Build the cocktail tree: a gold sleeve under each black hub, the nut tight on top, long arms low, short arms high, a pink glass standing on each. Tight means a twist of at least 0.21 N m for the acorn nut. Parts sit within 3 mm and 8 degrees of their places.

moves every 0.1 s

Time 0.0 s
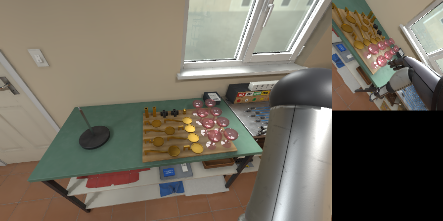C540 R602607331500600500472500596080t513490603i518589604m503590605r489590602e551524292 E484540

R499499499
hold
Ri501500500r500491501
Rm501500500r500464495
Ri502500500m502500500r502446473
Rr502456456
Rr502480460
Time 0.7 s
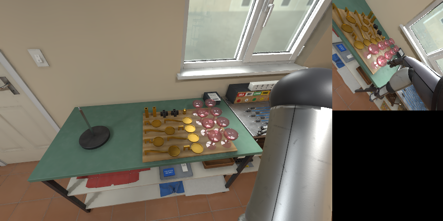C540 R602607331500600500472500596080t513490603i520589604m505590605r491537578e551524292 E484540

Rr501497478
hold
Rr500500497
Rr500500499 B503501503
B511504509
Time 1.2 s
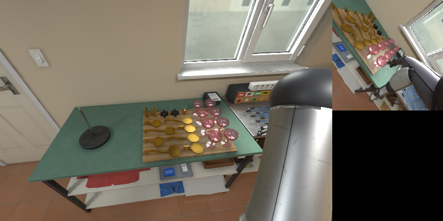C540 R602607331500600500472500596080t513489603i520589604m505590605r492534556e551524292 E484540

B521508518
B532513527
B541517535
B549520542
B554523548
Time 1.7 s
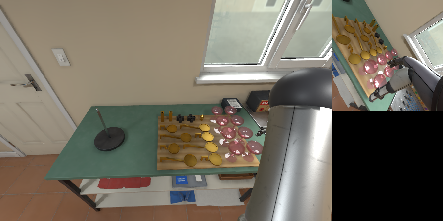C540 R601607331500600500472500596080t513489603i520589604m505590605r492534556e551524292 E484540

B558525551
B561526553
R498499500 B562526553
B560525552
B556523549
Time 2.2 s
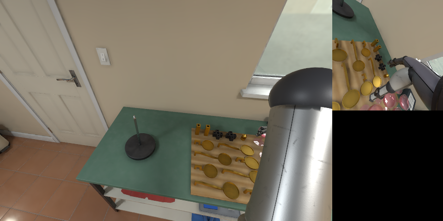C540 R602607331500600500472500596080t513489603i520589604m505590605r492534556e551524291 E484540

B550521545
B544518539
B536515531
B526511522
B515506514
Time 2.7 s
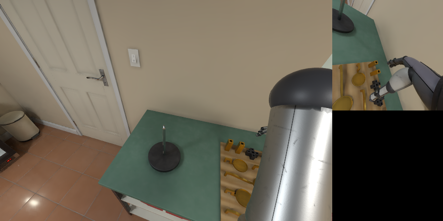C540 R602607331500600500472500596080t513489603i520589604m505590605r492534556e552524290 E484540

hold
hold
hold
hold
hold
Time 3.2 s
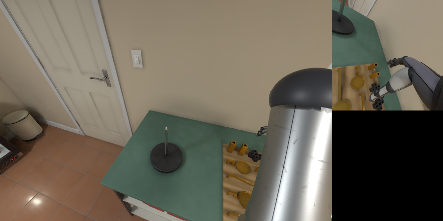C540 R602607331500600500472500596080t513489603i520589604m505590605r492534556e551524292 E484540

R498500500
R500504499e501505500
R500511499e501512500
R499519499e501520500
R499526500e502525501
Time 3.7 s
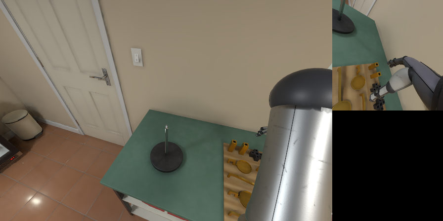C540 R602608331500600500472500596080t513489603i520589604m505590605r492534556e552524292 E484540

R499529500e502527501
R499529500e502528501
R499526499e501527500
R499526499e501527500
R499525499e500526500
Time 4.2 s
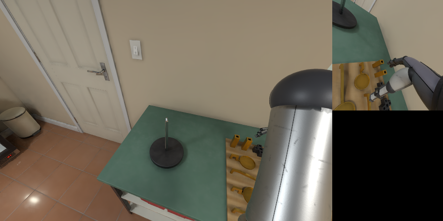C540 R602609331500600500472500596080t513489603i520589604m505590605r492534556e552525292 E484540

R499525499e501527501
R499524499e500526500
R499525500e501526500
R499524500e501526500
R500522500e500525500
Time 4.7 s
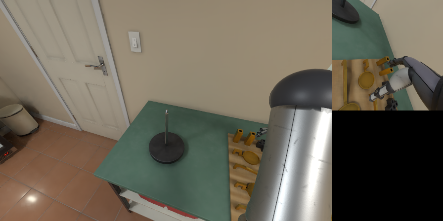C540 R602609331500600500472500596080t513489603i520589604m505590605r492534556e552525292 E484540

R500517499e498523499
R499510499e498515499
hold
hold
hold
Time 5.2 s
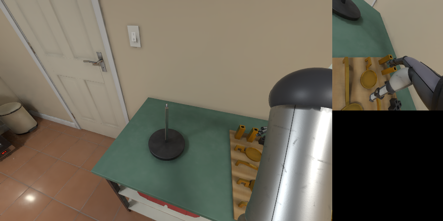C540 R602607331500600500472500596080t513489603i520589604m505590605r492534556e551524292 E484540

hold
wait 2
E488504
E464511
E437519
E423523
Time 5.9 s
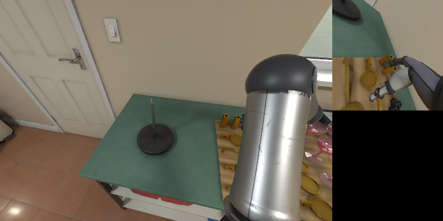C543 R584606347500600500456500590080t513489603i520589604m505590605r492534556e540523300 E474543

E432520
hold
hold
hold
hold
hold
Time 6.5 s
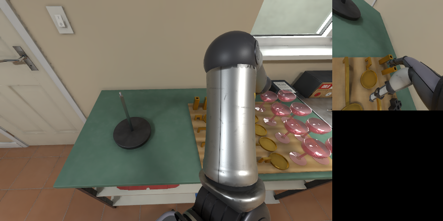C546 R559605363500600500440500580080t513489603i520589604m505590605r492534556e526522308 E463546

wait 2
R499499500
R499500503501500499500
R499500509504500498500
R498501518507501497500e506500500
R497502528510502496500e510500499
R495501537513503495500e512500499
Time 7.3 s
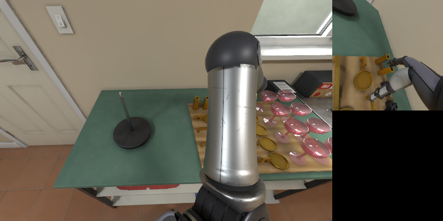C546 R559606369503600507441496580080t513489603i520589604m505590605r492534556e527522308 E463546

R493498545515505493500e512501500
R490494551517507493500e513500499
R488490554518510493500e516500499
R487485555517513494500e518501499
R486479553516516495500e519501498
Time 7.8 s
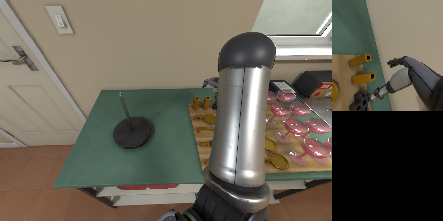C546 R555603392515594529449482584080t513489603i520589604m505590605r492534556e533523308 E463546

R484474548513519497500e519502498
R482470541509521500500e520502497
R480468532504522503500e520503497
R479465522499521506500e519503497
R479462512495519509500e517503497
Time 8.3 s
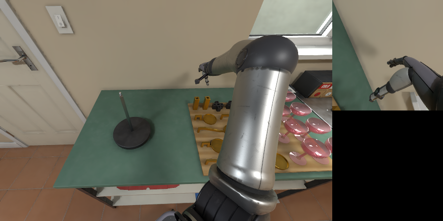C546 R548591410525591533478472593080t513489603i520589604m505590605r492534556e542523307 E463546

R478459503490516511500
R476456495487513512500
R475455487484508514500
R473455479482502516500
R473455473482497518500
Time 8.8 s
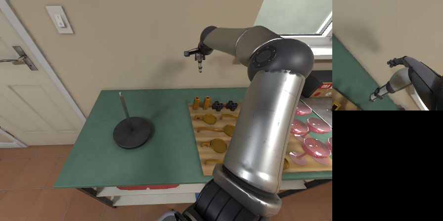C546 R537573407510599511498489599080t513489603i520589604m505590605r492534556e548524305 E463546

R479453472484494516500
R491451478489493511500
R504453488495494505500
R511460495500496500500
R512468498502497498500
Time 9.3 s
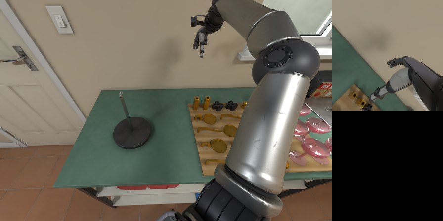C546 R533552399495600496490503599080t513489603i520589604m505590605r492534556e549525305 E463546

R509475498
R505482498501499499500
R502490498
hold
R500499499
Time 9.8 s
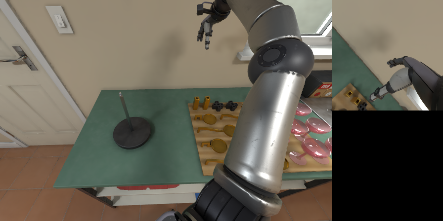C546 R536545398497600498489502599080t513489603i520589604m505590605r492534556e547524306 E463546

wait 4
R499499498
hold
R499498498
hold
hold
hold
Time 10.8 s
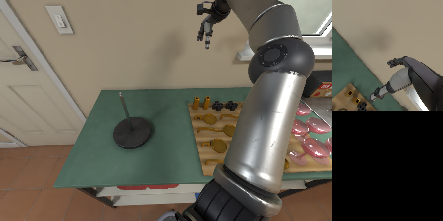C546 R536545398497600498489502599080t513489603i520589604m505590605r492534556e547524305 E463546

hold
hold
Re506506502
Re509509503
Re511510504
hold
